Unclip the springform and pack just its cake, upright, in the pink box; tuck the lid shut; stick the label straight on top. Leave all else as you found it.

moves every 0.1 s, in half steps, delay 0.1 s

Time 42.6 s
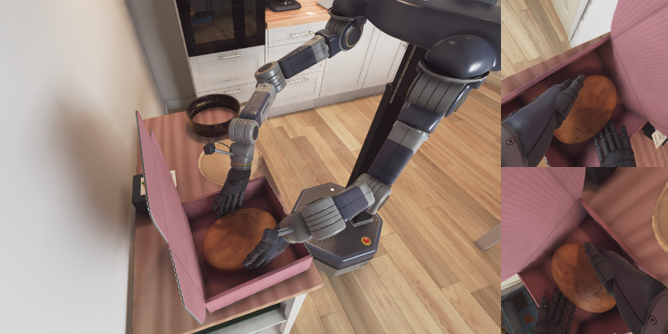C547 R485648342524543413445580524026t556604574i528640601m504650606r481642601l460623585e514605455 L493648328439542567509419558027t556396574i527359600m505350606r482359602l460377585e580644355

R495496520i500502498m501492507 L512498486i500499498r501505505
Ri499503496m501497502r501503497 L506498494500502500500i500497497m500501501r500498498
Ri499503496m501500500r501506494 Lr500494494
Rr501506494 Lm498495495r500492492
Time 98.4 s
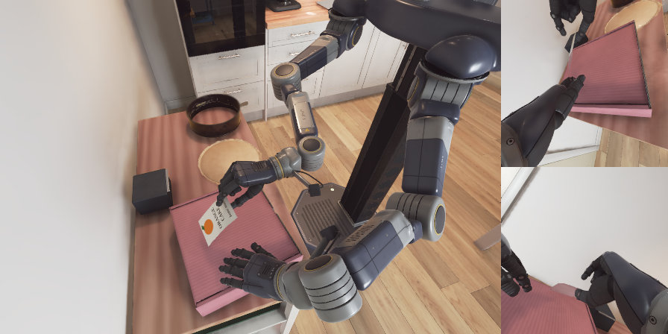C547 R480621334435571472432429481011t515529625i515566626m507544574r490540566l479539559e525597432 L503643295503600498584496446028t556396574i527357597m504350606r482355597l460377585e582614319

hold
hold
hold
hold
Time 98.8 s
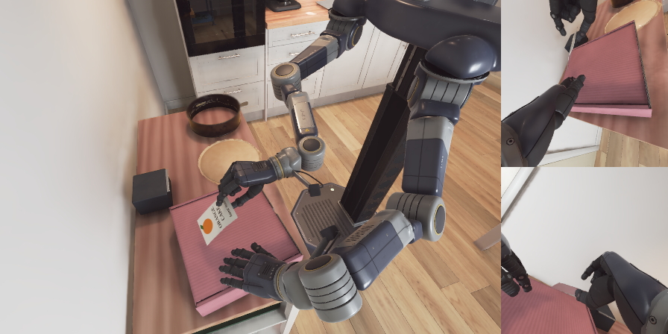C547 R480621334435571472432429481011t515528624i515566626m507544574r490540566l479539559e525597432 L503643295503600498584496446028t556396574i527357597m504350606r482355597l460377585e582614319

Rt499500500
hold
R504504504 L500498504
R508516508496502498500 L498498506500504500500
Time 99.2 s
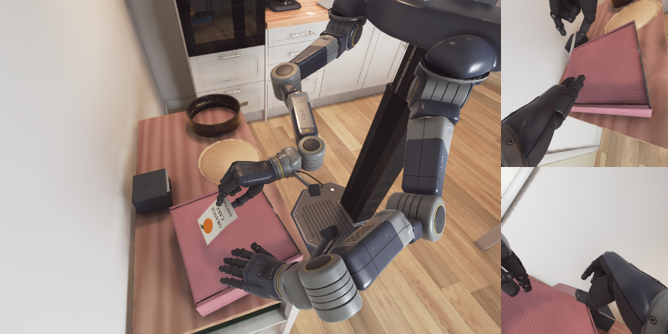C547 R481621334435571472432429481011t515528624i515566626m507544574r490540566l479539559e525597432 L503643295503600498584496446028t556396574i527357597m504350606r482355597l460377585e582614319

R512526510494504496500 L496500508500506500500
R516530512492504496500 L494500510
R516532512492504498500 L494502510500504500500
R516532512494502498500 L494502508500506500500
